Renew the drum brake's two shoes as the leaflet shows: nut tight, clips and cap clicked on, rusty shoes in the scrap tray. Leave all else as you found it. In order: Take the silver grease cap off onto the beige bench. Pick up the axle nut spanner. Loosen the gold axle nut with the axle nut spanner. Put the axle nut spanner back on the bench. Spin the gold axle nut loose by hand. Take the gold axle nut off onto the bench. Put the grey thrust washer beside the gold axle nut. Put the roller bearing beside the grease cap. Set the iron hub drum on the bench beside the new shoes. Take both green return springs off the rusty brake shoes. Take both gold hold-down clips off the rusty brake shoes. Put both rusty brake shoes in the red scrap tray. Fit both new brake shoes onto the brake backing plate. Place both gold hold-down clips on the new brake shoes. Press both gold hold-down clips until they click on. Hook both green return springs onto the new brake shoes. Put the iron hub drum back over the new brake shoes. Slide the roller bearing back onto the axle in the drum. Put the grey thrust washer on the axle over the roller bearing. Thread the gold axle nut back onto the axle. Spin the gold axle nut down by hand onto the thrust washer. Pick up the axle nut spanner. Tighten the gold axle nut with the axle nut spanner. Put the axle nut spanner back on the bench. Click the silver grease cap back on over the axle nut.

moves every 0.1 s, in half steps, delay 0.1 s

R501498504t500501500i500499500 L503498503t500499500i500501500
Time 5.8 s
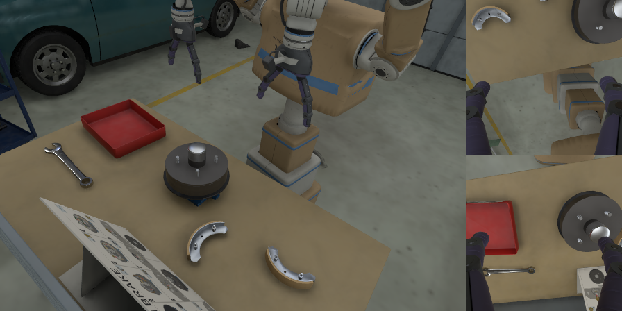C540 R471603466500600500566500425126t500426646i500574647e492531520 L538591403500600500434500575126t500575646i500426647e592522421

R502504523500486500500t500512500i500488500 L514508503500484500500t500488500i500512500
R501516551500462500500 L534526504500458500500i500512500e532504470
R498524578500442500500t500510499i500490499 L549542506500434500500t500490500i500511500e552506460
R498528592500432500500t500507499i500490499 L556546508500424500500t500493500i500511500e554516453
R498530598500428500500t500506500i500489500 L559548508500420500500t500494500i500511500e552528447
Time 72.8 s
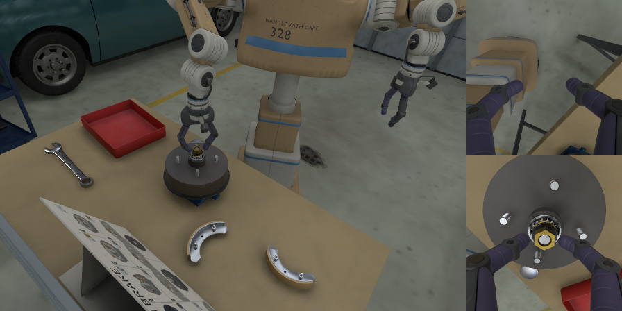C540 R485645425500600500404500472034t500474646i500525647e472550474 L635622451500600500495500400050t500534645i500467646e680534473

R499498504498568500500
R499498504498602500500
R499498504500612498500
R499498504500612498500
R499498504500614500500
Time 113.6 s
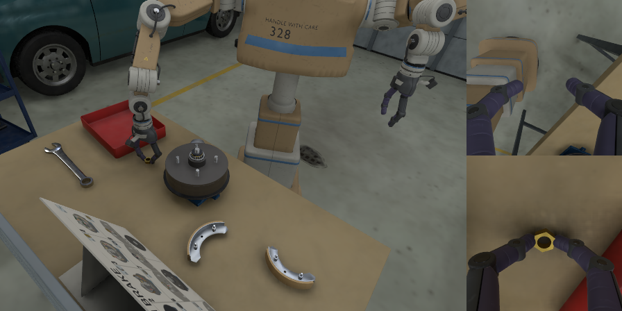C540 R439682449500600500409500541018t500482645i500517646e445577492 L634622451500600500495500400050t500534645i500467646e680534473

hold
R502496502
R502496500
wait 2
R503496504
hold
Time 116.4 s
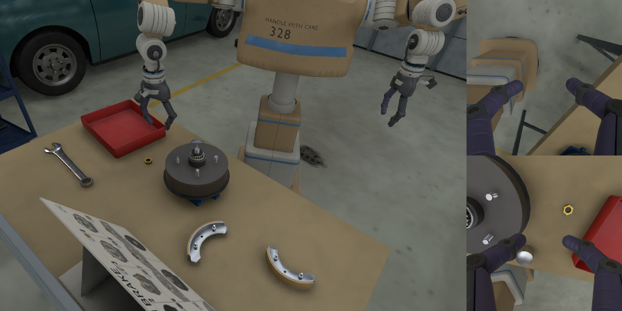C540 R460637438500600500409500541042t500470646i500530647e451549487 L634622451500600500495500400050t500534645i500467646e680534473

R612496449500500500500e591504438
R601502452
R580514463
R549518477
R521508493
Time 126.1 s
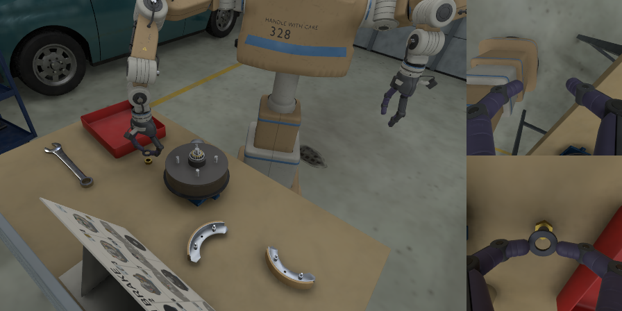C540 R439674448500600500409500541027t500476631i500520631e444571492 L634622451500600500495500400050t500534645i500467646e680534473

hold
R501520504t500508496i500490496
R501540506
R501542506
R501530504
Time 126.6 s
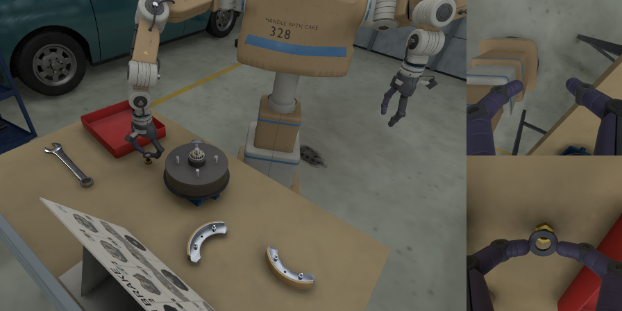C540 R439678448500600500409500541027t500477630i500520631e445574492 L634622451500600500495500400050t500534645i500467646e680534473

R501516504
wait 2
R502498502
Rt500505497i500492496
Rt500502499i500497499
Rt500499500i500501500
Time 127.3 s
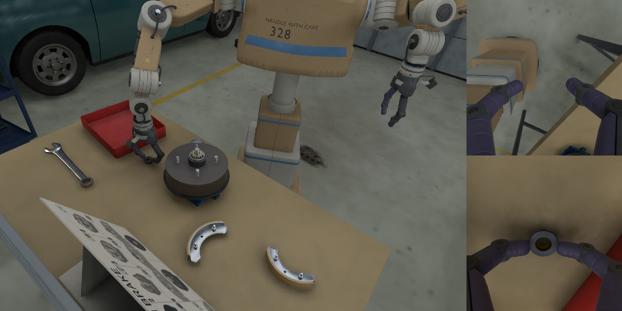C540 R439683449500600500409500541027t500477630i500521631e446577491 L634622451500600500495500400050t500534645i500467646e680534473

R502496502t500497500i500503500
Rt500494500i500506500
Rt500491500i500511500
R501496504t500494500
Ri500505499
R501490504
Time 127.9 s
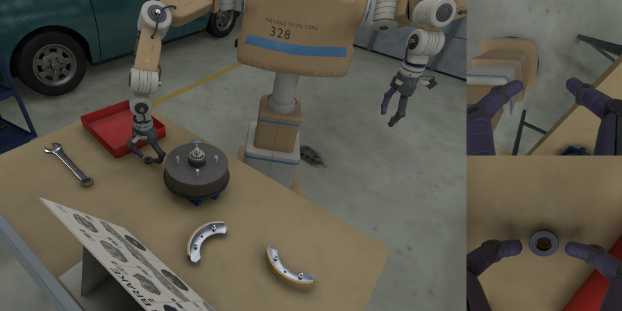C540 R439683449500600500409500541046t500468630i500531631e446577491 L634622451500600500495500400050t500534645i500467646e680534473

R500454502
R500414502
R500382502
R503368504
R503364504
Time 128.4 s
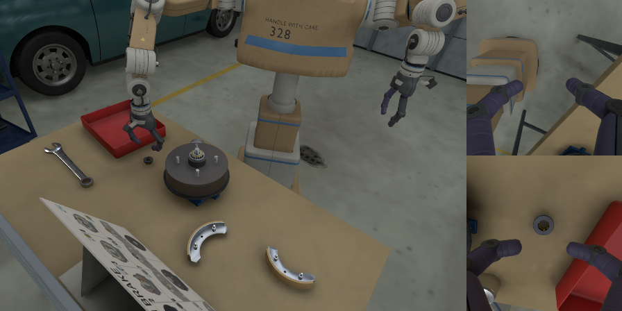C540 R439665448500600499409500541047t500468630i500532630e441567494 L634622451500600500495500400050t500534645i500467646e680533473

R502362502
R502362502
R512370496
R550412479e535450473
R591454458e555466446
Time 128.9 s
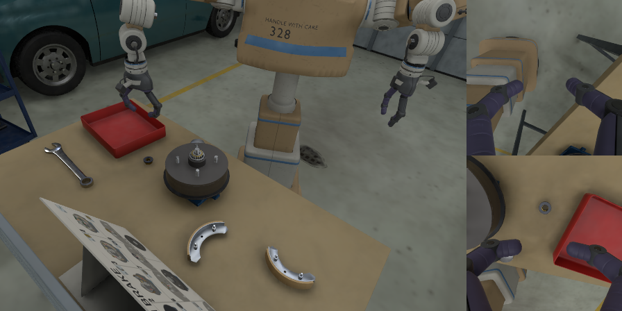C540 R441632448500600499409500541047t500468630i500532630e439549500 L634622451500600500495500400050t500534645i500467646e680534473

R618482444e573476430
R621492442e581484429
R623496441
R618500444
R607518452
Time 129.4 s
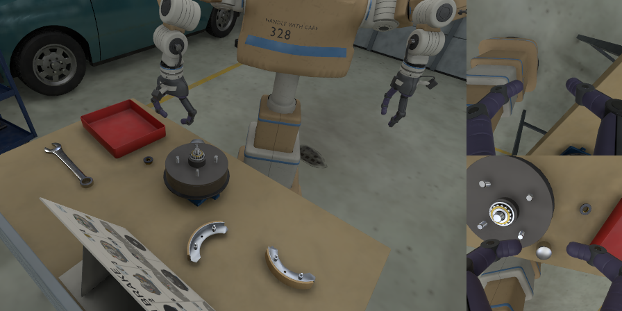C540 R470629433499600500409499541047t500468630i500532630e456543485 L634622451500600500495500400050t500534645i500467646e680534473

R589542458
R553578477
R517602494
R498596502
R495568505
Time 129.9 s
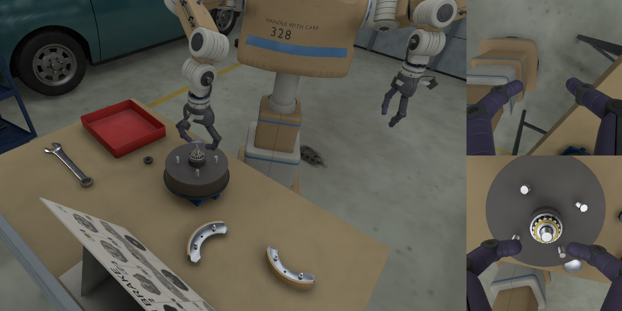C540 R486646425500600501409499541047t500468630i500532630e472553474 L635622451500600500495500400050t500534645i500467646e680534473

R497534504
hold
hold
hold
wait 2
R497498504
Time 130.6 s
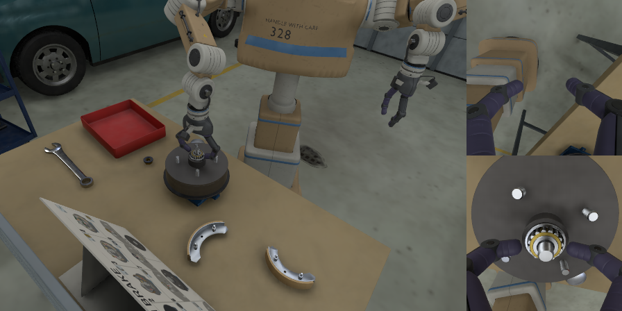C540 R485653425500600500409500541047t500468630i500532630e472559473 L635622451500600500495500400050t500534645i500467646e680534473

hold
hold
hold
Rt500504500i500495500
hold
Rt500504500
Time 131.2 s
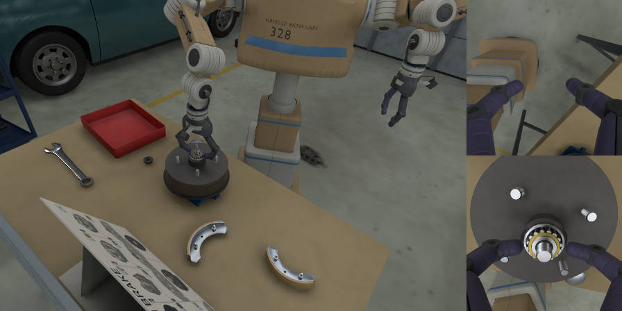C540 R485653425500600500409500541043t500470630i500529630e472559473 L634622451500600500495500400050t500534645i500467646e680534473

Rt500506500i500495500
hold
Rt500500499i500498500
Rt500502498i500493497
R499498504t500506497i500489495
Rt500507497i500488495
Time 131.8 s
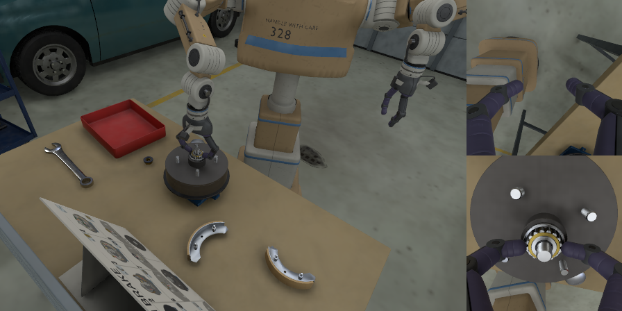C540 R485653425500600500409500541036t500473630i500525630e472559473 L634622451500600500495500400050t500534645i500467646e680534473

Rt500508497i500488496
Rt500508497
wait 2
R499482504
R499462504
R495426511
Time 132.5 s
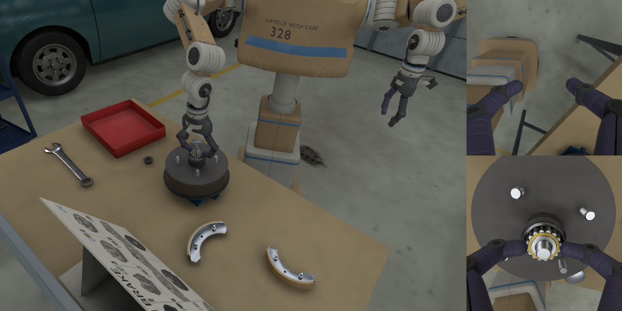C540 R485651425500600500409500541034t500474630i500525630e472559473 L634622451500600500495500400050t500534645i500467646e680534473

R488406520500506500500
R478430531500534500500t500509497i500488495
R470474544500564500500
R459514556502580500500e441512530
R456530562502584498500e438520534
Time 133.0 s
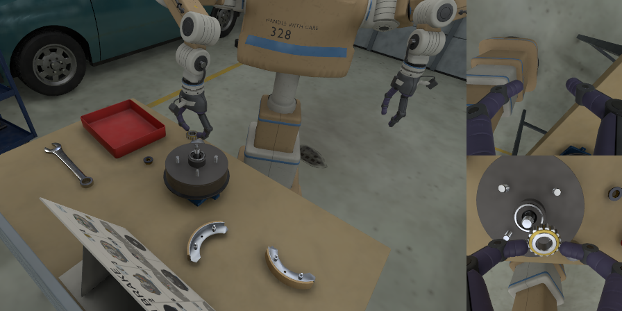C540 R480638432500600499425500566033t500475630i500524630e463549479 L635622451500600500495500400050t500534645i500467646e680534473

R454536567500584498500
R455538569500586500500
R454538567502584500500
R454536565502584500500
R456540562502586500500
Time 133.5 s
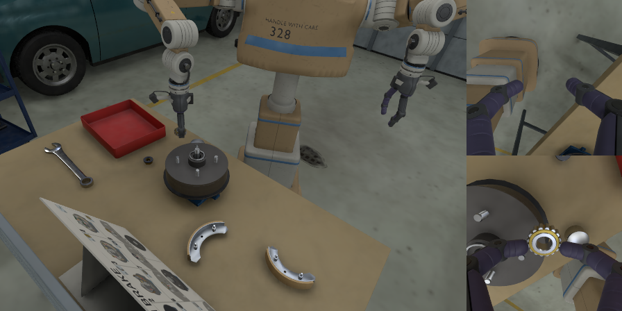C540 R469648448500600500489500599033t500475630i500524630e446556490 L634622451500600500495500400050t500534645i500467646e680534473

R463546555500580500500
R470570546500560500500
R480594533500534500500
R488616520500516500500
R499616508
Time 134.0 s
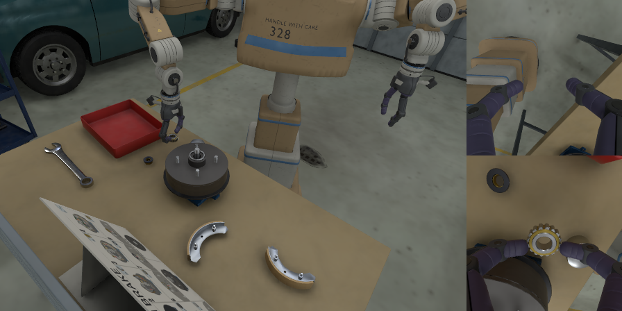C540 R461666459500600500540499591033t500475630i500524630e438567499 L634622451500600500495500400050t500534645i500467646e680534473

R502594502
R502562500
R502530502
hold
hold
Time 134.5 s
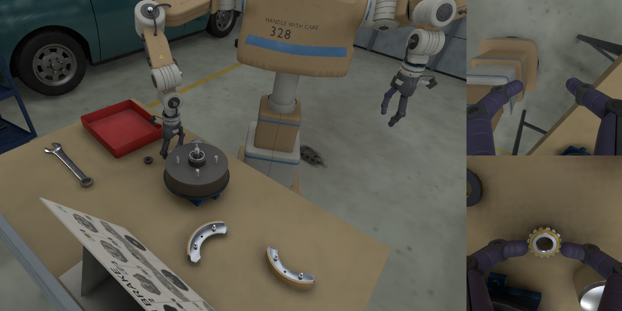C540 R460683460500600500541500591033t500475629i500524629e441579497 L634622451500600500495500400050t500534645i500467646e680534473

hold
Rt500504499i500493499
R500504502t500500501i500499500
Rt500498500i500502500
Rt500495500i500504500
Rt500493501i500506501
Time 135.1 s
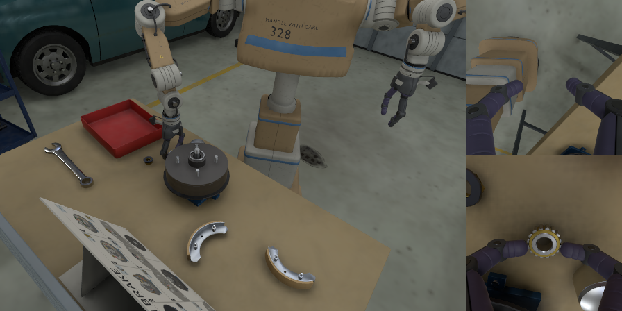C540 R460684459500600500541500591034t500474629i500525628e441579497 L634622451500600500495500400050t500534645i500467646e680534473

Ri500507502
Rt500498501i500504502
hold
R502496502
R504496501
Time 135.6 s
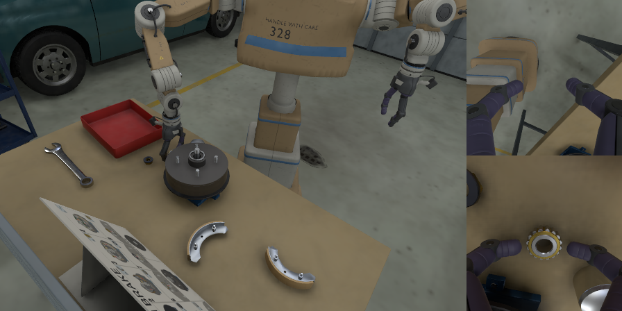C540 R460684460500600500541500591048t500468630i500532631e441579497 L634622451500600500495500400050t500534645i500467646e680534473

hold
hold
hold
R500460502 L467506498501502510500t500512500i500487500
R502422502 L430514493503504522500t500524500i500475500
R508394501 L404518489504504530500t500533500i500466500
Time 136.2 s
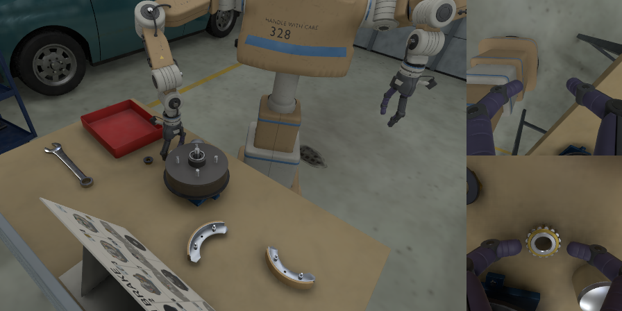C540 R461680460500600500541500591048t500468630i500532631e440575498 L630623451496600501494501400064t500541646i500460647e679535471

R522388499499498496500e488440504 L393522486503504534500t500528500i500470499
R558406494498492486500 L389522485503506536500t500516500i500482499
R592428492499488478500 L387524485501506538500t500506500
R610444489499486474500 L389524484501504538500t500502500e476544469
R616446489497486474500 L389522484501504538500e472546469
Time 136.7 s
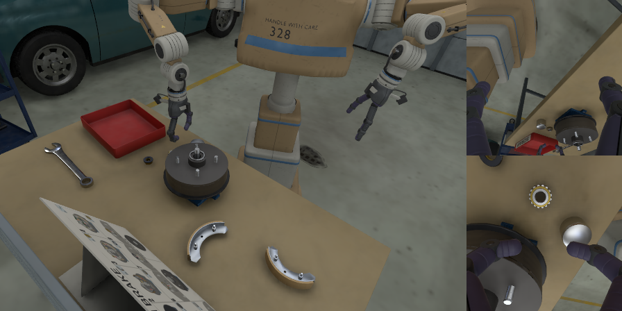C540 R471659458508600498537499593048t500468630i500532631e438566499 L605628447471596505490502401126t500574646i500426646e673542464

R616446489494486473500 L399520487501504534500e470548472
R614448489494486473500 L416516489500504528500e477542477
R616448491494488473500 L447510495499502520500
R614448489492488473500
R614448491492486473500
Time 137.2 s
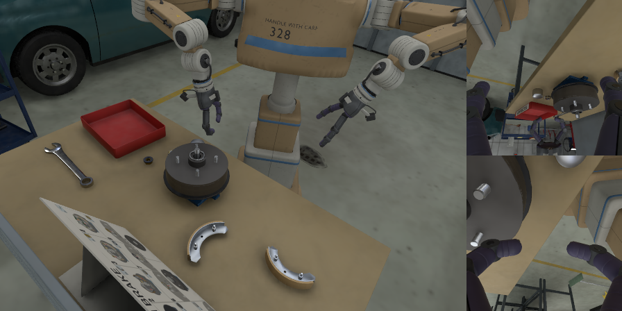C540 R501646454531595495525497597048t500468630i500532631e442564493 L581633444449586508486500401126t500575646i500426646e666552457

R612450489491488475500
R604454490491490475500
R589460490491490479500e527498478
R552476495496494486500
R520488499
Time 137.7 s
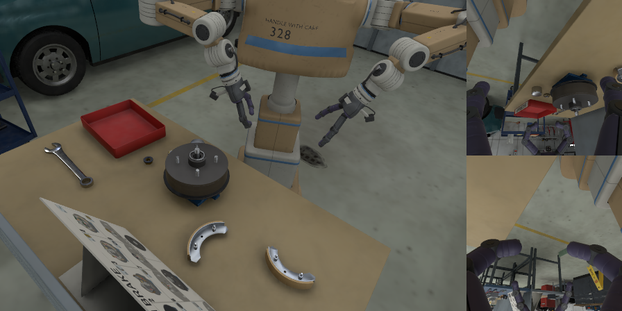C540 R528634451550586493514500599048t500468630i500532631e449564487 L581633444447585507486500401126t500575646i500426646e667553458

hold
hold
hold
hold
R500500502
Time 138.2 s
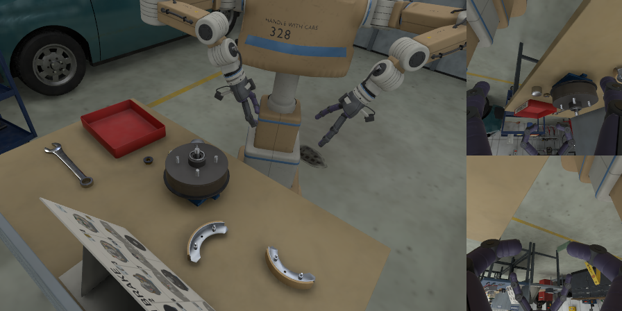C540 R531633451552585493513500599048t500468630i500532631e450564486 L581633444447585507486499401126t500575646i500426646e667552458

R498500502
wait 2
R501498504
hold
Rt500499502i500501502
Rt500490509i500510509
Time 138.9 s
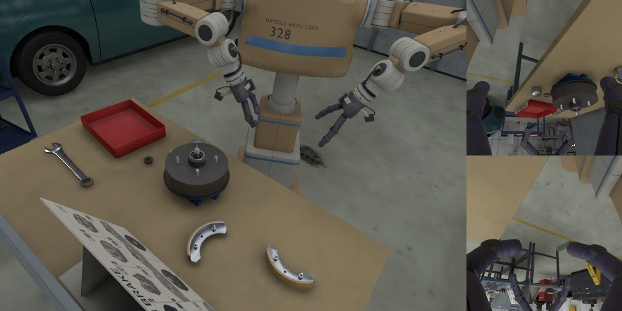C540 R531633451552585493514500599048t500467631i500532631e450564486 L581633444447585507486499401126t500575646i500426646e667552458

Rt500475515i500525515
Rt500467513i500531513
Rt500471506i500526507
Rt500483500i500518501
hold
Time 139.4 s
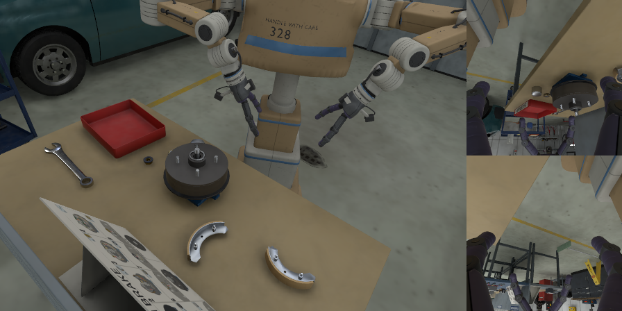C540 R531633451552585493514500599126t500428647i500571647e450564486 L581633444447585507486499401126t500575646i500426646e667552458

hold
Rt500499500
B501500498
B506499490
B513498479
B521496468
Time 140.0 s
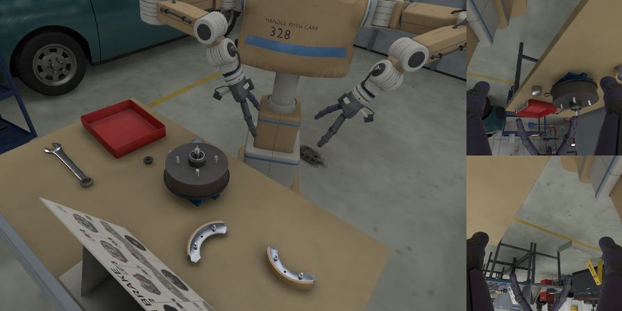C540 R529633450552585492515500599126t500425646i500575647e449564486 L579633443447585507485499401126t500575646i500426646e666552456

B527494458
B532493450
B536492443
B541491436
B542491435
